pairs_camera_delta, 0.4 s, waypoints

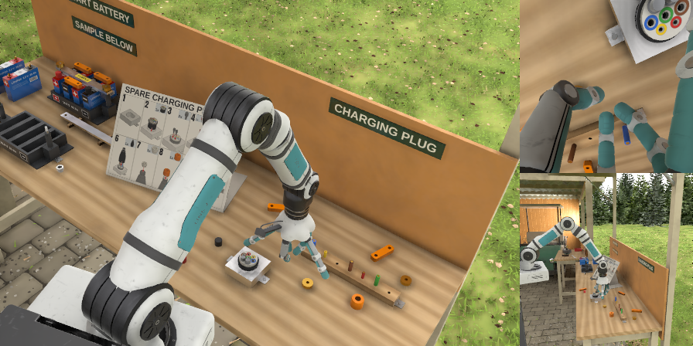R 80 211 1476, -6 76 64, 45 -55 70, 19, tips 0 -17 147, 111 -36 131, 10 14 147, -10 14 147, -113 -37 129. Base. Camera 1207, 5 -76 -65

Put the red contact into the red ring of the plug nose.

position x=+148 y=+17 z=+0 rotation rx=-0.8 ry=+11.1 rz=+8.9 index index_x=+2 index_y=-1 index_z=-2 middle middle_x=+0 middle_y=+0 middle_z=+0 ring ring_x=+0 ring_y=+1 ring_z=+0 little little_x=+0 little_y=+0 little_z=+0 | base forward=+0 left=+0 turn_left=+0.0
